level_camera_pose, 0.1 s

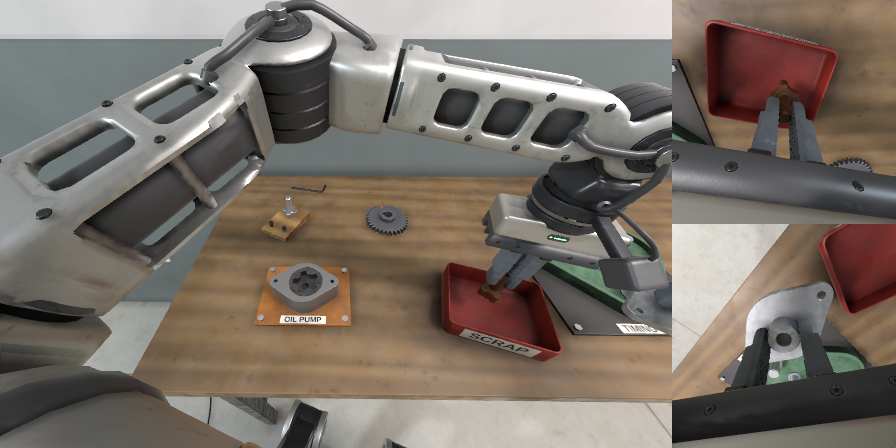R 402 245 125, 0 100 0, -83 0 56, 29. L 239 286 187, 0 100 0, -95 0 32, 12. Base. Head 19 44. Camera 1210, 0 70 72, 100 0 0
R600561281500600500417500556029 L560572297500600500405500532012 B500500500 E500500

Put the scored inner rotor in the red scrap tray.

R600561281500600500417500556000 L560579297500600500405500532000
